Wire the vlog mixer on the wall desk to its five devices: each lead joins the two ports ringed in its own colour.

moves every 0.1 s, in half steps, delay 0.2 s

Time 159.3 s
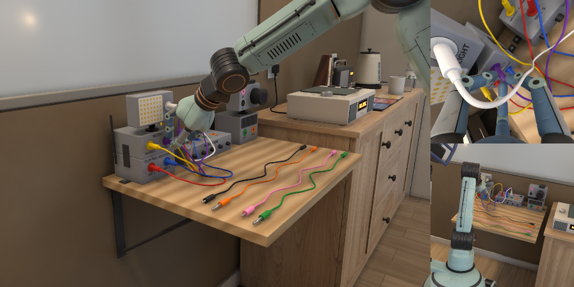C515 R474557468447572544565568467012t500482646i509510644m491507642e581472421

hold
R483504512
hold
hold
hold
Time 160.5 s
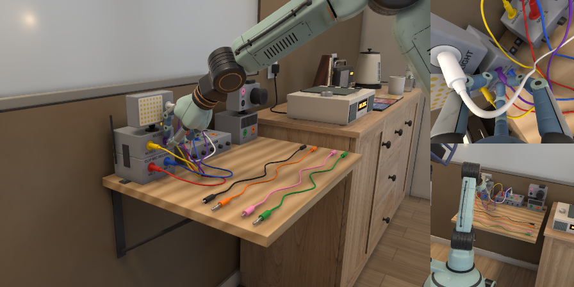C515 R473557470447572544565568467014t500482646i508514642m489503642e579472421

R489508507
R488506506
hold
hold
hold
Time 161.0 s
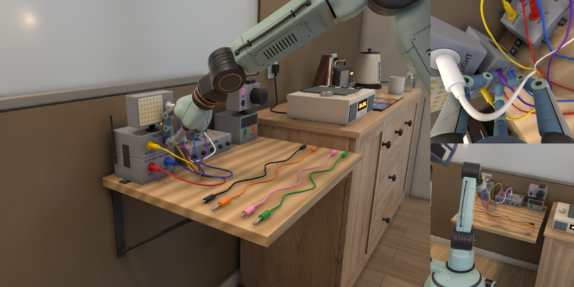C515 R473557471447572544565568467014t500483646i507515641m488500642e579472422

hold
R489504507
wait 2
R495502504t500502500i509494505m499507503
R500500497500500500500t500508497i502490501m507503499
R509494485t500511495i498488498m511500496
R521484466497498500500t500509496i493492496m510499496
R530470442496496502500t500494503i502501503m495507504
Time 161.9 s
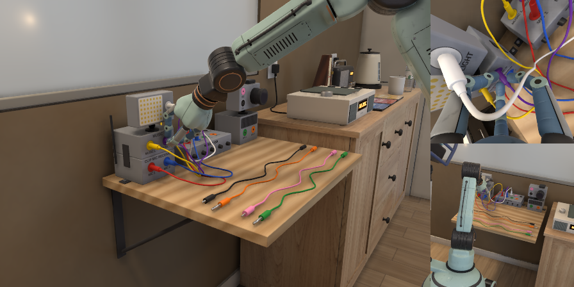C515 R473557470447572544565568467010t500487645i513509644m489502643e580472421

R530460425494496505500
R536450417489502507500m492505504
R549442424487512510500
R577454469485524509500
R601472520486534505500
